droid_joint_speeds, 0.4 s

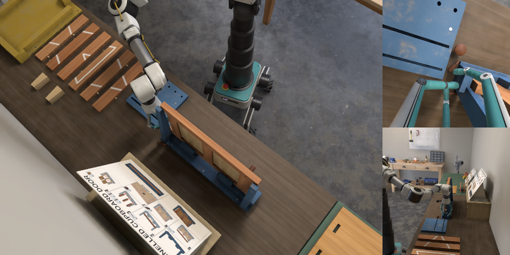R joints 57 42 -73 96 68 -82 -6, 589 -198 861, 1 9 -100, 54 83 8, 41, tips 0 28 181, 23 13 200, -23 13 200. Torso joints 459. Base. Camera 1041 252 2255, -31 -20 -93, -37 93 -8

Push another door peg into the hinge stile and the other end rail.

[-0.11, -0.05, -0.05, -0.05, -0.08, 0.08, -0.01, 0.77, 0.000, 0.000, 0.000, 0.000, 0.000, 0.000, 0.000, 0.000, 0.000, 0.000, 0.000, 0.000, 0.000]
